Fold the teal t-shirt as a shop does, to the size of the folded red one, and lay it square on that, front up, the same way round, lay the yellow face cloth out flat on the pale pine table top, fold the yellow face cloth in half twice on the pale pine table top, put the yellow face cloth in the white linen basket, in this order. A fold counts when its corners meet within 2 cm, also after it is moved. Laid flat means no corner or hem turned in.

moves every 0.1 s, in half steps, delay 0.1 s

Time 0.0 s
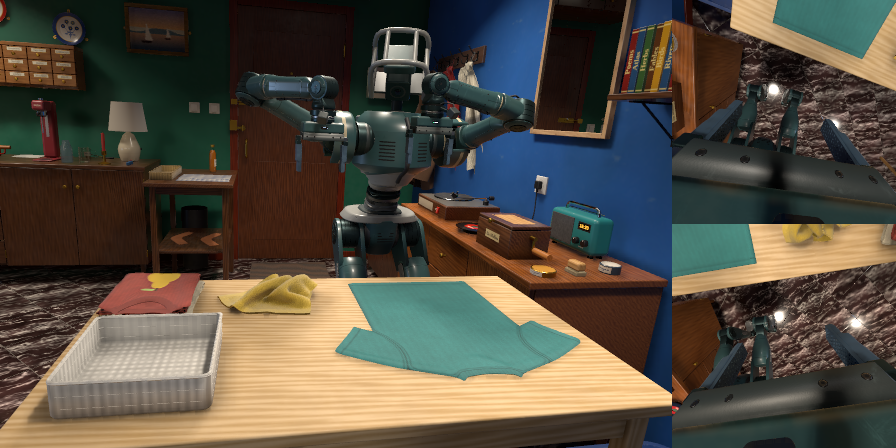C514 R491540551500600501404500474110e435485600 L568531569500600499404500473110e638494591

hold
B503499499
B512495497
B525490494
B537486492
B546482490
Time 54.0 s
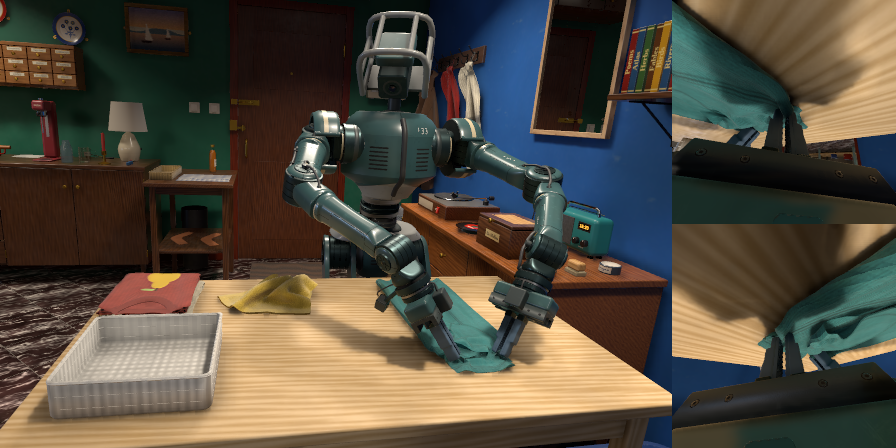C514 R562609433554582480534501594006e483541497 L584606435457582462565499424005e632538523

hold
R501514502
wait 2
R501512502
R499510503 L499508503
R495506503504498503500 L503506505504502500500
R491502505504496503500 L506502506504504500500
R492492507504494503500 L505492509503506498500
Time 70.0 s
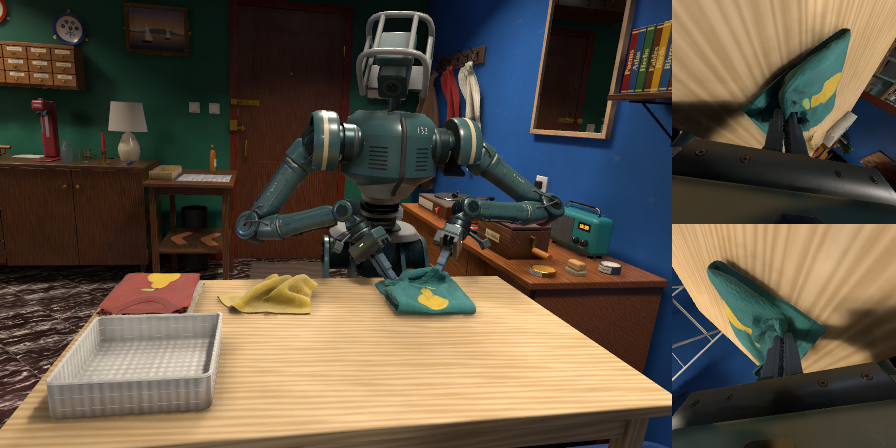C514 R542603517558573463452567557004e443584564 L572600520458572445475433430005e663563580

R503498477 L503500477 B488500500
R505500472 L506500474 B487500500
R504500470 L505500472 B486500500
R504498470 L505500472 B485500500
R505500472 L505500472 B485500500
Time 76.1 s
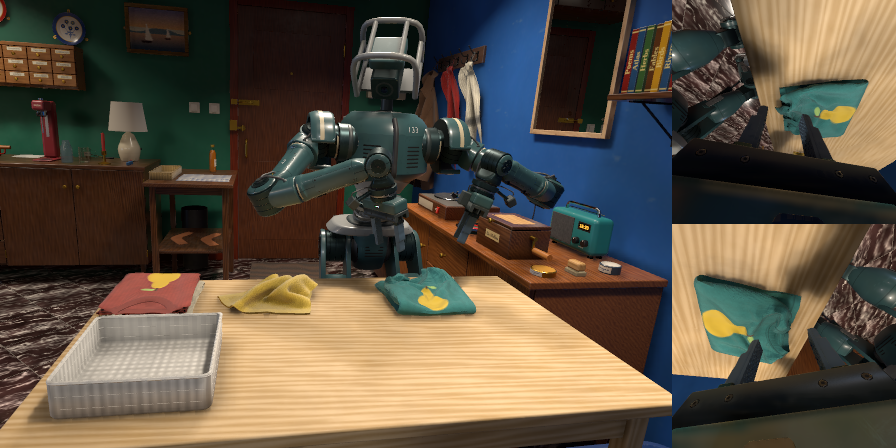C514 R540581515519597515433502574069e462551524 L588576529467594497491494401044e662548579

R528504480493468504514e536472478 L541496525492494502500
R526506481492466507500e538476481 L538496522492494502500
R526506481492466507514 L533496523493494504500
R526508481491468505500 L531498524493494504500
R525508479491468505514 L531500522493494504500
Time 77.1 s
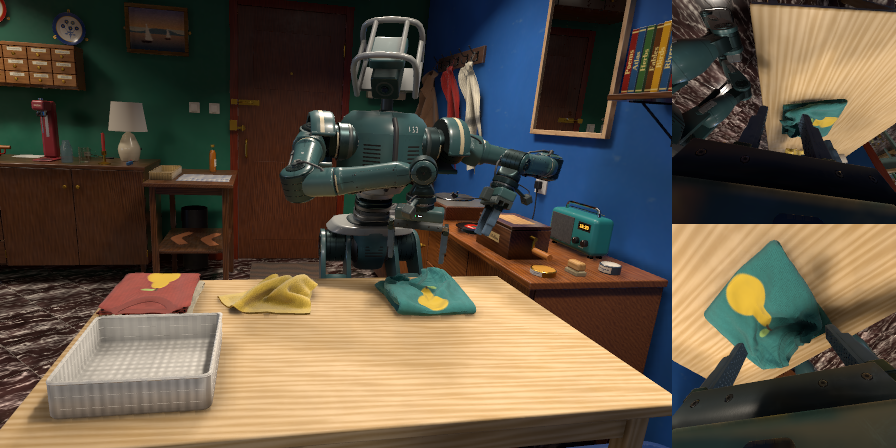C514 R554586504501600508402500519110e482543517 L606575542463590476505476403044e674528615

R520540482493466499500 L519506522488492502500
R518542483493470499500 L517508518489492501500
R516542484494474501500 L515506515489494501500
R516538487496478500500 L508504510494496501500
R510530490497482499500
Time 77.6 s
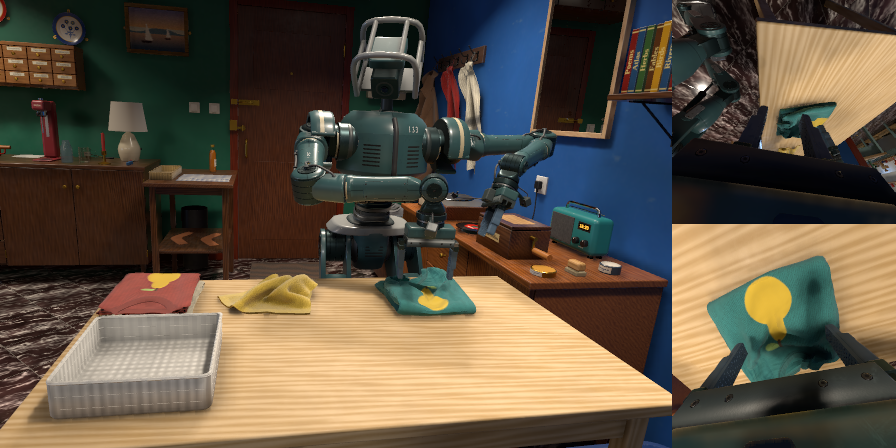C514 R559597499499600502400500490110e488545518 L610577547464586464511466407044e672513627

R506518494497490499500
hold
hold
R500500500500500500500
hold
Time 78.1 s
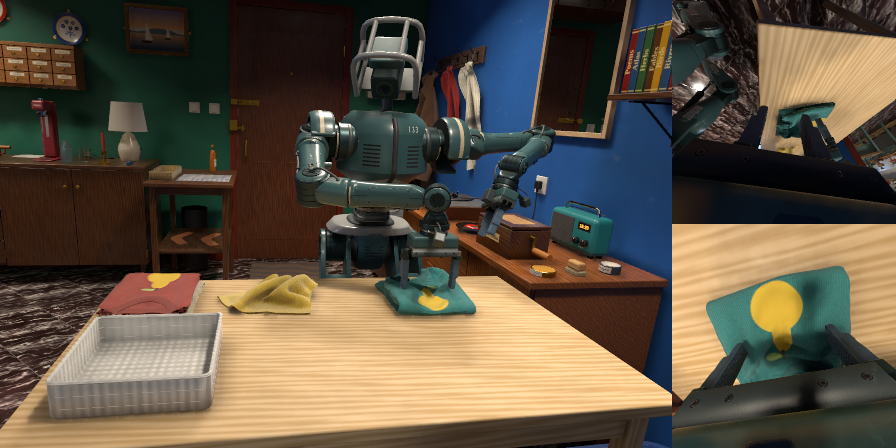C514 R561600498500600501401500484110e488545518 L610577547464586464512466407044e672513627

hold
R500504500
R501518497500498500500
R500528496498496501500
R499520498
hold
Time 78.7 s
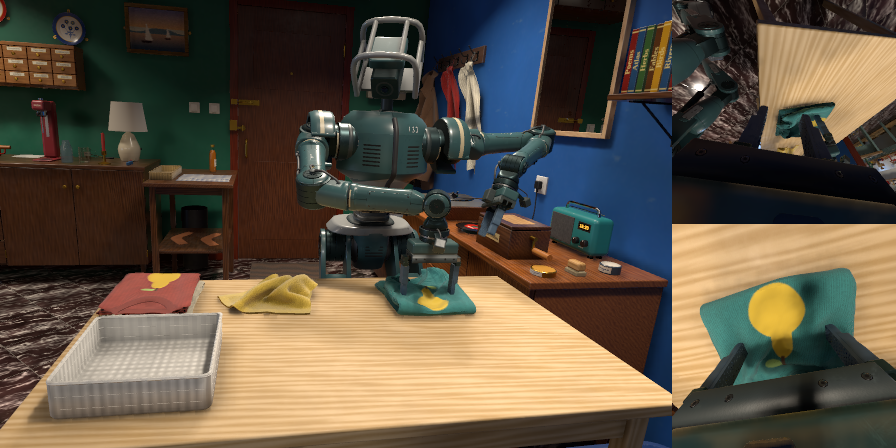C514 R561604498499600500402499482110e489546519 L610577547464586464512466407044e672513627

hold
R502502499
hold
R500502500
hold
R500502500
R500504500
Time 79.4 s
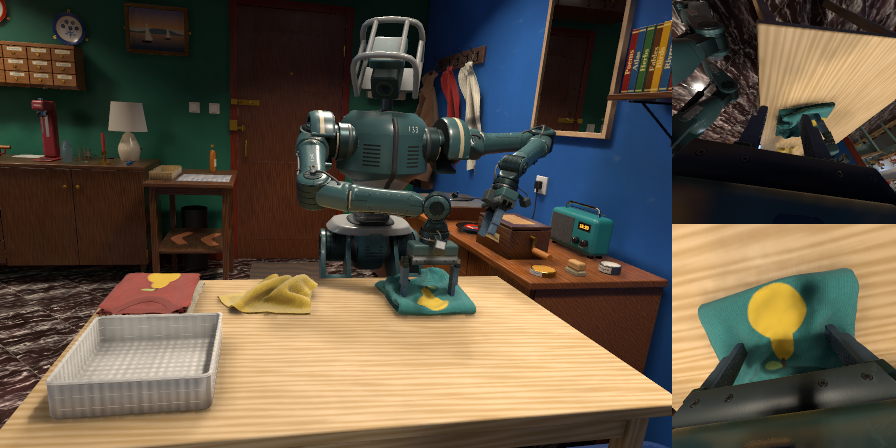C514 R561605498500600500402500482110e489547519 L610577547464586464512466407044e672513627

hold
hold
R500502500
hold
R500502500
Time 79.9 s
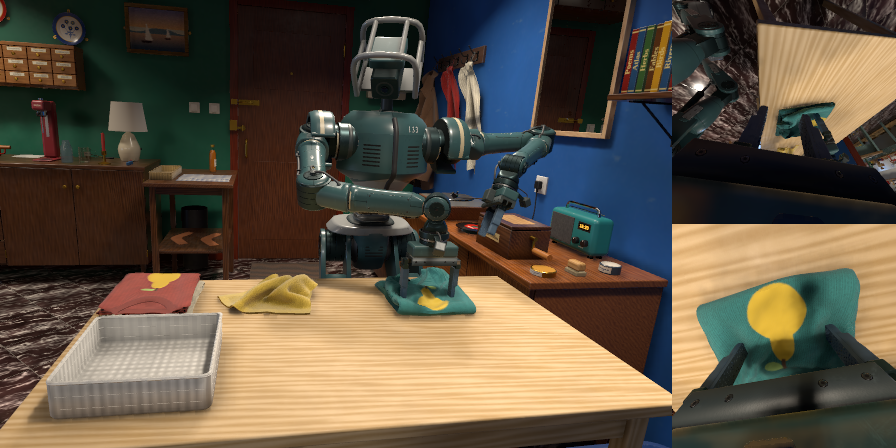C514 R561606498499600500402500482110e489547519 L610577547464586464512466407044e672513627

hold
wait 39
R500504500
R500508500499500498500
hold
hold
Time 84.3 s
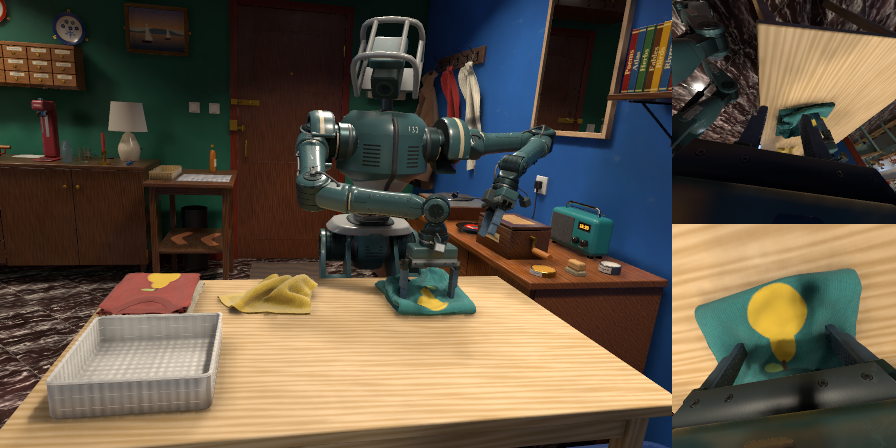C514 R561607498500600500402500482110e489548519 L610577547464586464512466407044e672513627

hold
R500502500
hold
hold
R500502500
hold
R500502500
hold
R500502500
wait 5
R500502500502502499500
R500502500502506499500
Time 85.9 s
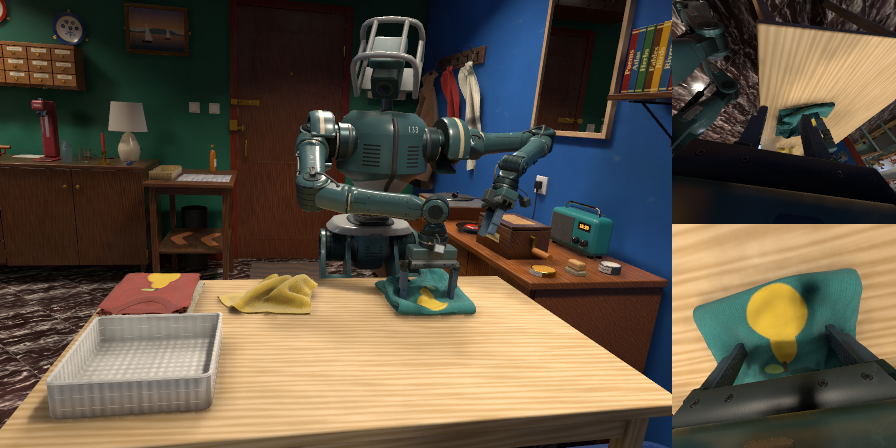C514 R561607498500600500402500482110e489548519 L610577547464586464512466407044e672513627

R497502499500510500500
R496502500500514500500
R495502498500520500500
R493502499500526500500
R493502499500530500500
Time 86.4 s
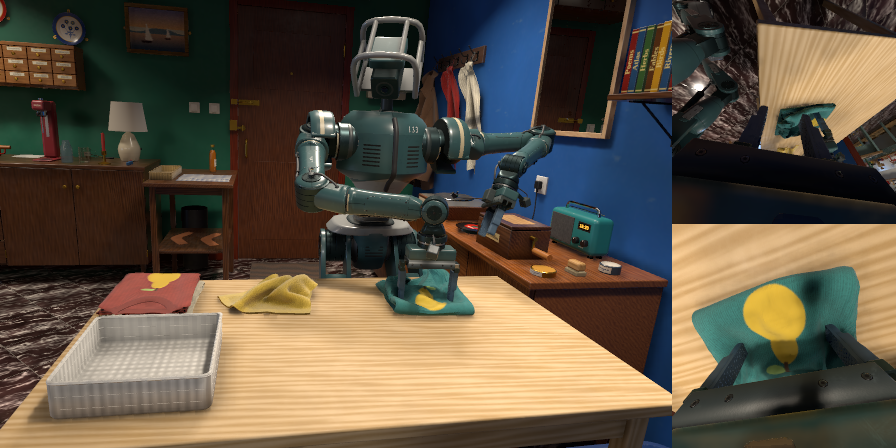C514 R560608498500600500400500499110e488549519 L610577547464586464512466407044e672513627

R491500500500532500500
R491500500500532500500
R492502502500532500500
R492502502500532500500
R492500502500534500500
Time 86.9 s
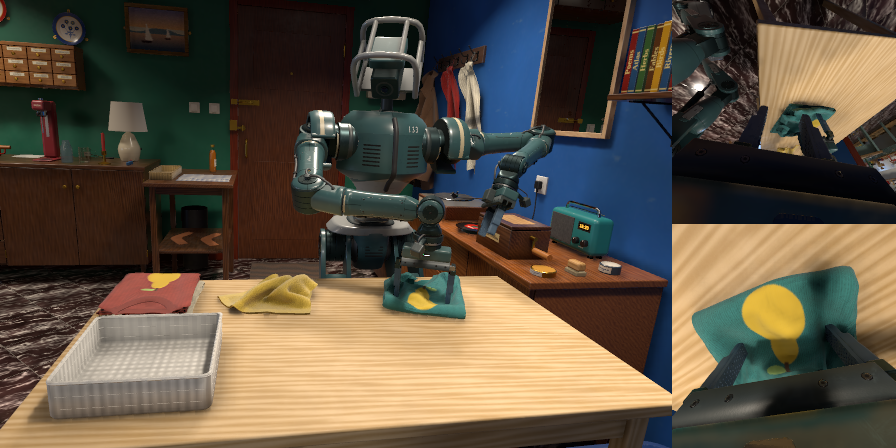C514 R558608498500600500403500526110e486550520 L610577547464586464512466407044e672513627

R493500504501532497500
R493502504501532497500
R493502504500530500500
R495500503500528500500
R495500503500522500500
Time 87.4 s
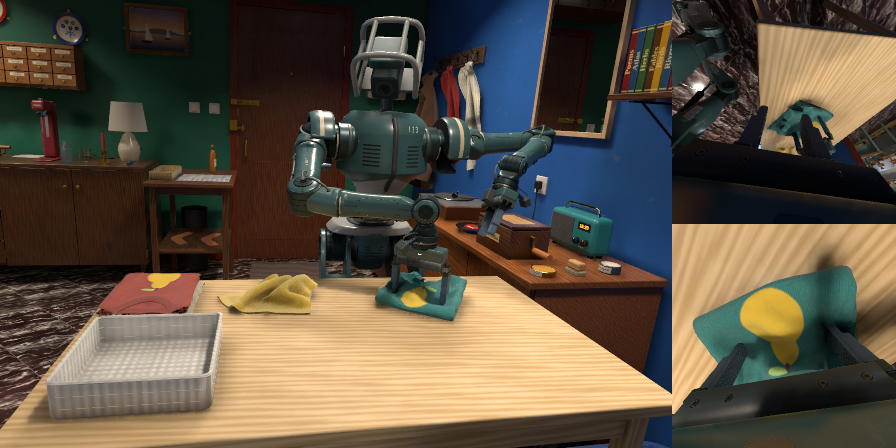C514 R556607499501600500415500553110e483551520 L610577547464586464512466407044e672513627

R495502503500518500500
R497502502500512500500
R498502501500506500500
hold
hold
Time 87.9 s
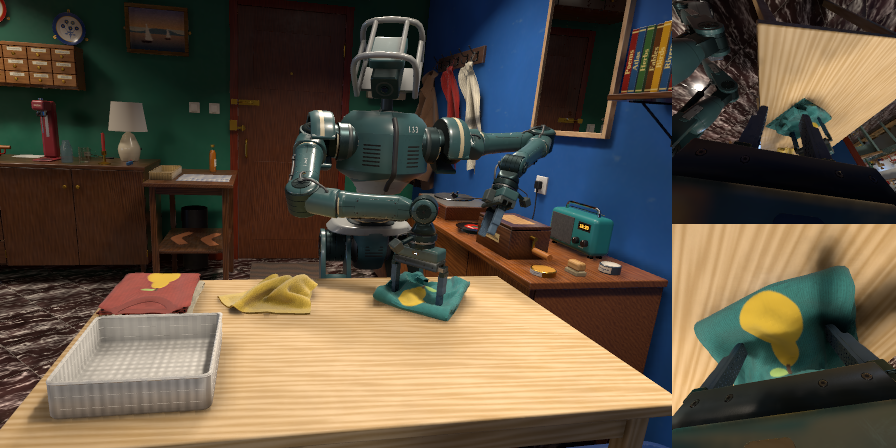C514 R555608499500600500423500563110e482552521 L610577547464586464512466407044e672513627

hold
hold
hold
hold
hold
hold
hold
hold
hold
R500500500500502500500
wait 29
R501500502500502500500
R501500502498506501500
R499500503498510501500
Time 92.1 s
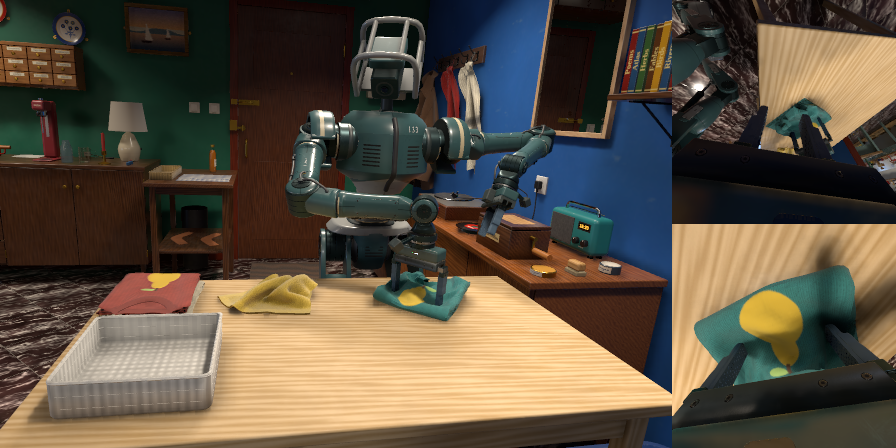C514 R555607500500600500424500565110e483552521 L610577547464586464512466407044e672513627

R497502504500514500500e498512505
R495502503500520500500
R496500505500526500500
R496500505500530500500
R495502507500532500500
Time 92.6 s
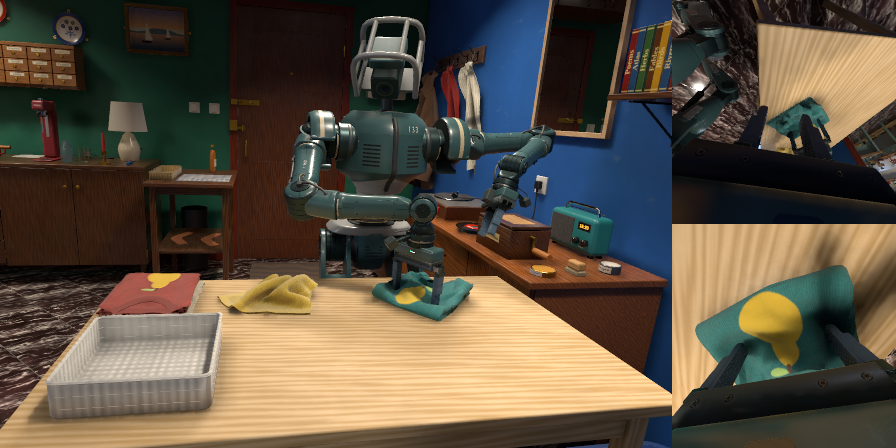C514 R554607501500600500437500578110e482554522 L610577547464586464512466407044e672513627

R495502507500532500500
R497500506500534500500
R497500506500534500500
R498502508500534500500
R498502508500534500500
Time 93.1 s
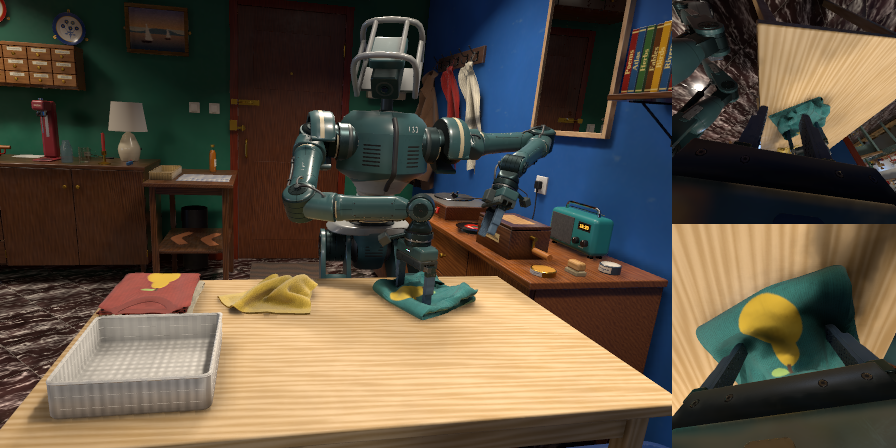C514 R553607503500600500467500595110e481557523 L610577547464586464512466407044e672513627

R498500508499532498500
R498500508499532498500
R498502508500534500500
R499502510500534500500
R500500509500534500500
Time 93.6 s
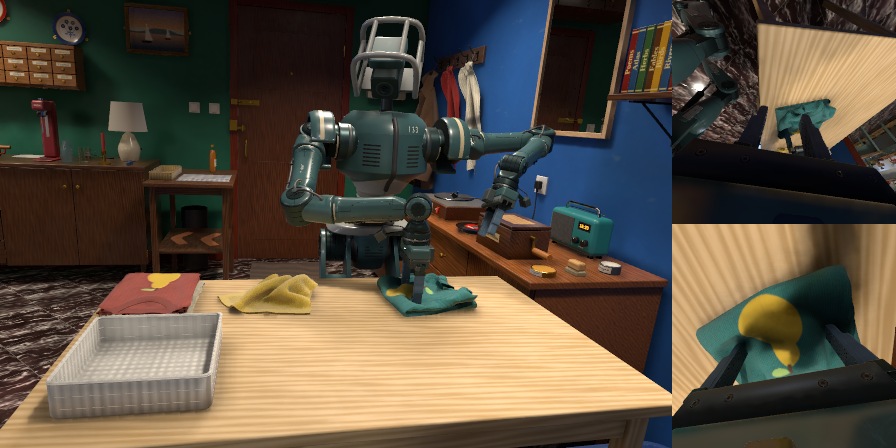C514 R552607505500600500495500600110e480559524 L610577547464586464512466407044e672513627

R500500509500534500500
R502502508500532500500
R502502508500532500500e505516509
R502500508500534500500e506518510
R502500508500534500500
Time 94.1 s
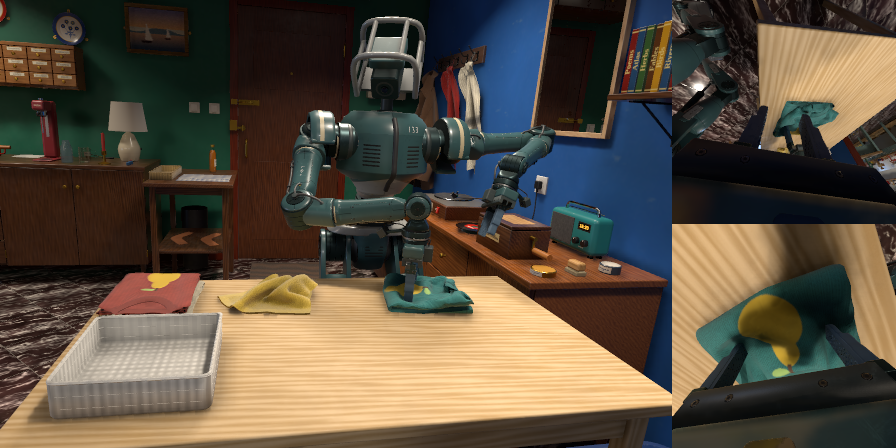C514 R552607507500600500530500595110e480563526 L610577547464586464512466407044e672513627

R502502508500534500500
R505502509500534500500
R507500508500532500500e504500500
R506500506498534501500e502492495
R503502505498534501500e503496496
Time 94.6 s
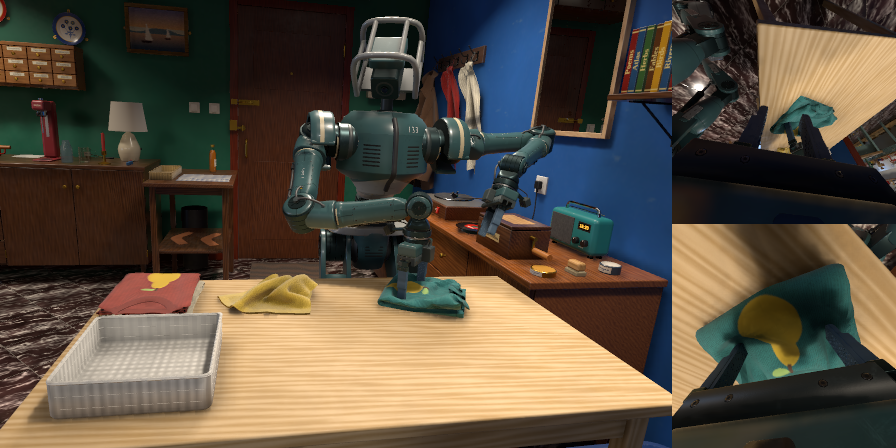C514 R554607510500600500559500581110e481563527 L610577547464586464512466407044e672513627

R504502507500534500500
R507502508500532500500
R507500505500532500500e507500501
R507500505500534500500e503490494
R507502505500534500500
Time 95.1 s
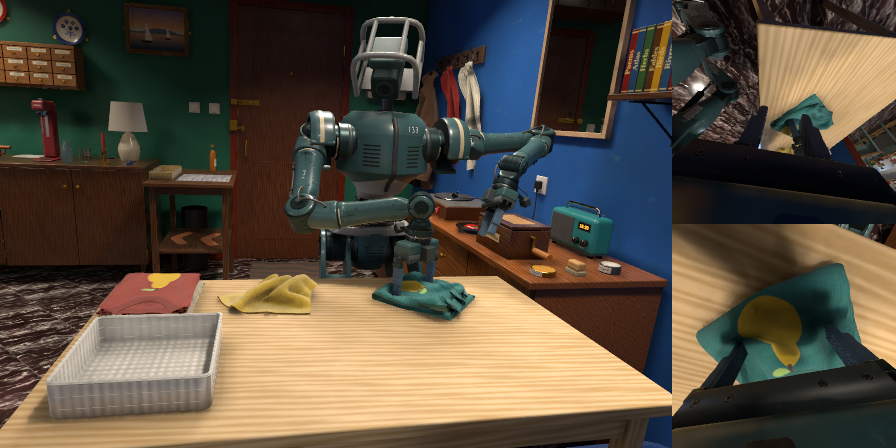C514 R555607511500600500581500558110e483563527 L610577547464586464512466407044e672513627

R507502505500534500500
R506500503500534500500
R508500502500534500500e506498499
R508502502500534500500e505490493
R508502502500532500500
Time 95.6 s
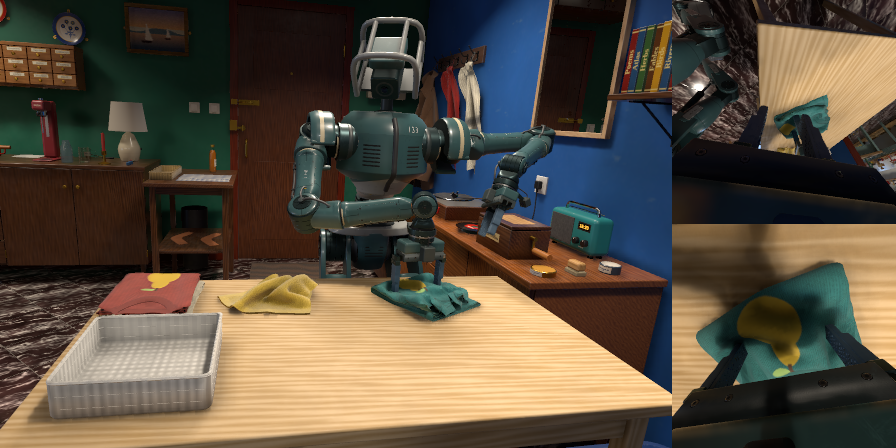C514 R557607512500600500595500532110e484564527 L610577547464586464512466407044e672513627

R508500502500530500500
R505500502500526500500
R504500500500520500500
R504502500500516500500
R503502501500512500500
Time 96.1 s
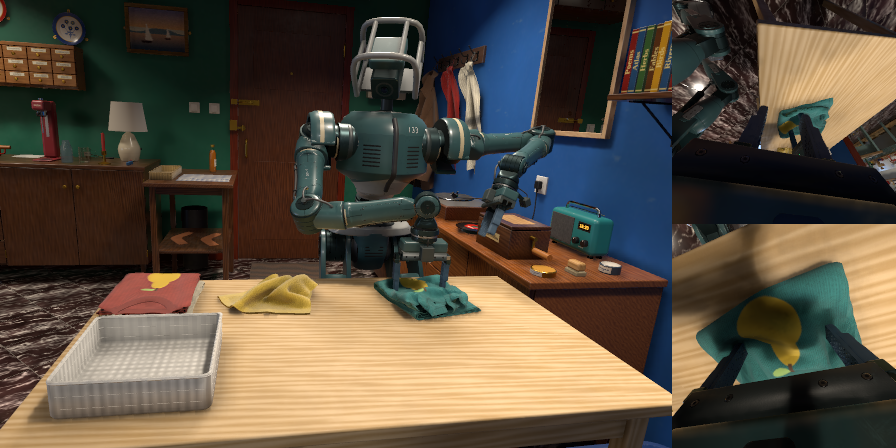C514 R559607513500600500600500508110e486564527 L610577547464586464512466407044e672513627

hold
R500500500500502500500
hold
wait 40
R501504502
R500504504501502502500
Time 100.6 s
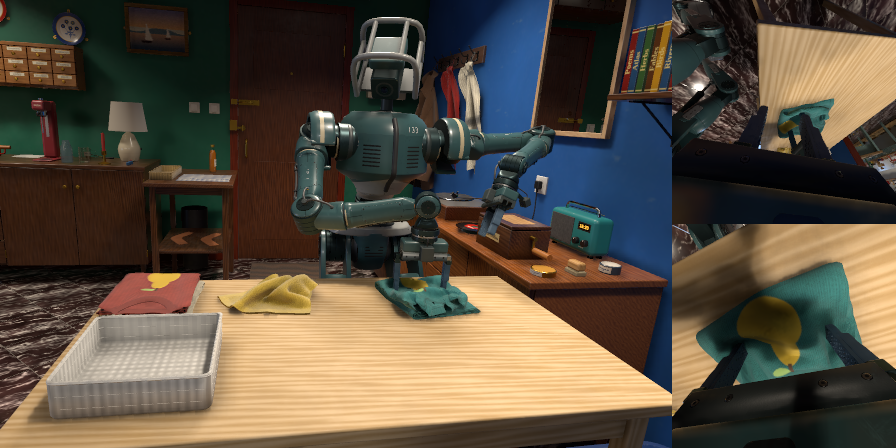C514 R559607513500600500600500504110e486565528 L610577547464586464512466407044e672513627

R499504507
R499502510500502500500e495492496
R497502515500504500500e492488493
R496502521500504500500e491494496
R496502525500504500500e494502501
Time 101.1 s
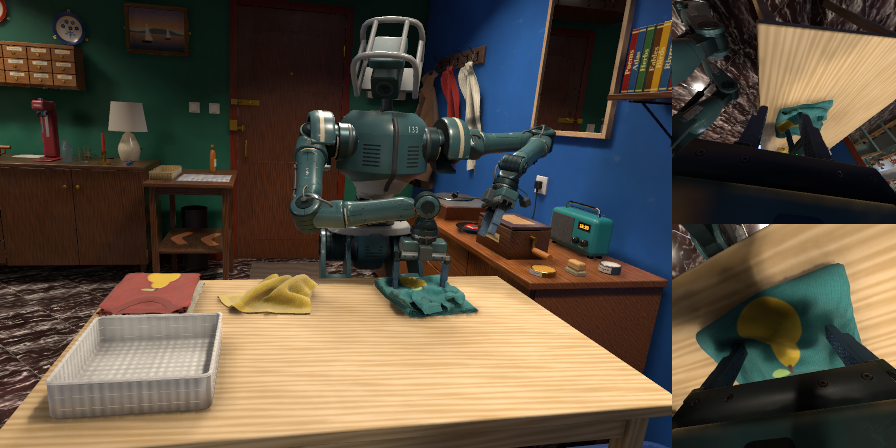C514 R559608516500600500600500501110e486564527 L610577547464586464512466407044e672513627

R497500527500506500500e495506503
R497502527501506502500e497504502
R495502528501506502500e495498498
R495502528500504500500e492496498
R495502528500504500500e493498499
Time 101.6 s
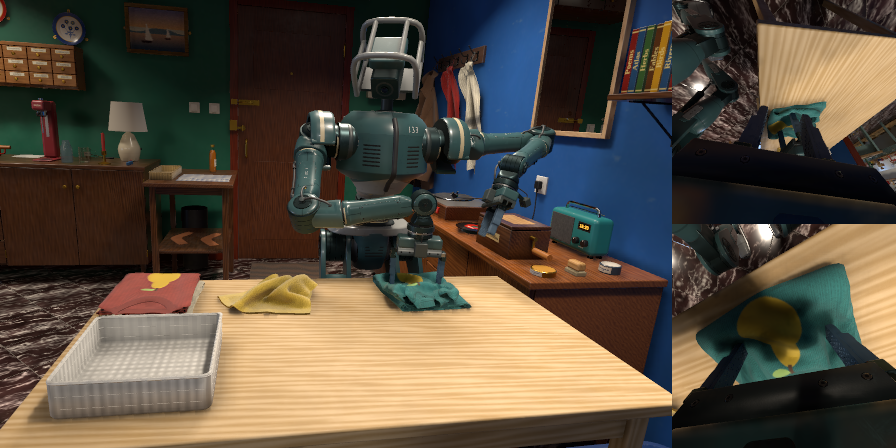C514 R558608523500600500600500496110e484564527 L610577547464586464512466407044e672513627

R497502527500504500500e496500500
R497502527501504502500
R496502525
R497502527e496498497
R496502525e496490493
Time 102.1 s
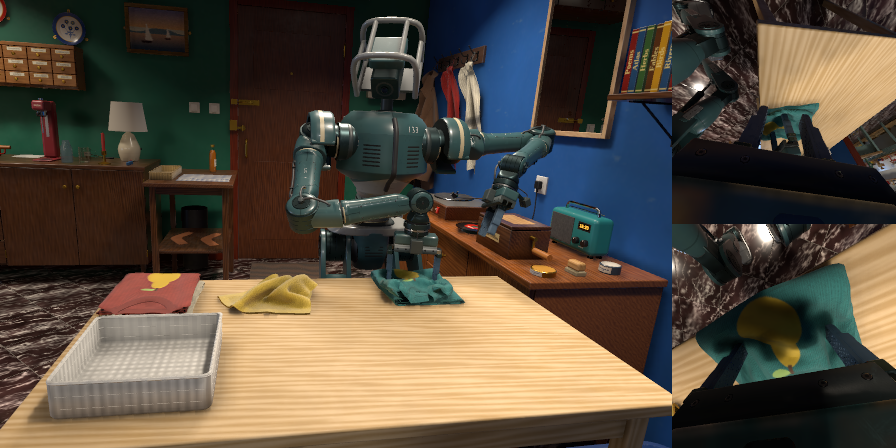C514 R556608531500600500600500493110e482564527 L610577547464586464512466407044e672513627

R497502523e497490495
R496502518
R498502513
R498502508
R499502507
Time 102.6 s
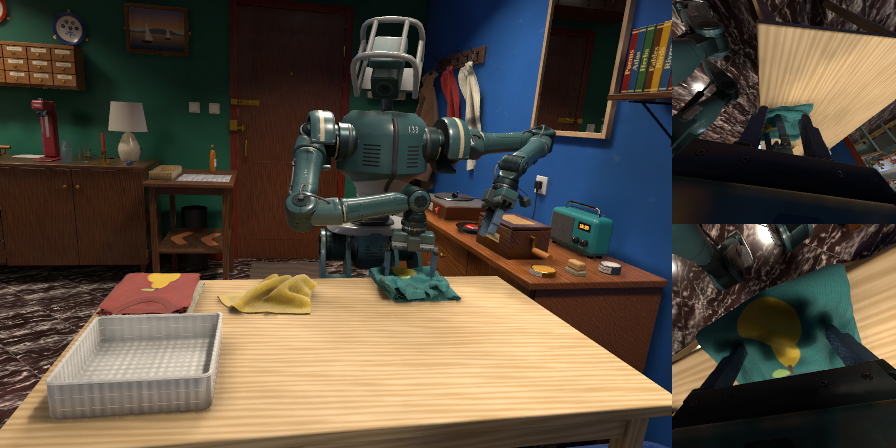C514 R556608535500600500600500493110e482563527 L610577547464586464512466407044e672513627

hold
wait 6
R500500500
R500496500
R500490500
R500484500e500482488
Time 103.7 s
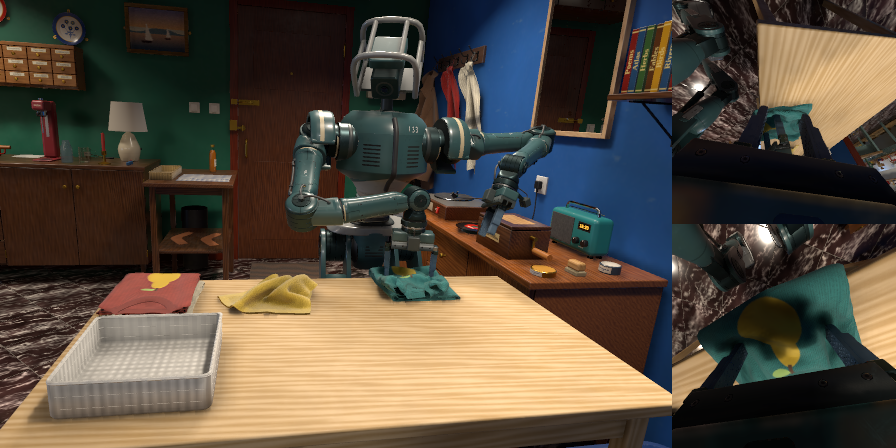C514 R556607536500600500600500493110e482563527 L610577547464586464512466407044e672513627

R500478500e502472483
R499472498e502470483
R500468500e503466480
R500468500500498500496e503460480
R499470498497488499500e503466485
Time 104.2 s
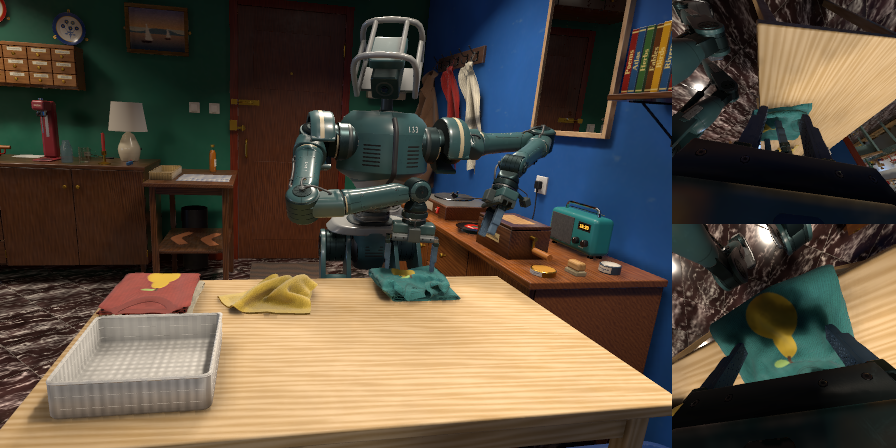C514 R555600536499600500600501493110e482554522 L610577547464586464512466407044e672513627

R496472497496478500495e500472488
R492474498495470503500e498464485
R485476494492466502495e490452483
R480478493494466501500e483458486
R476478493494468501495
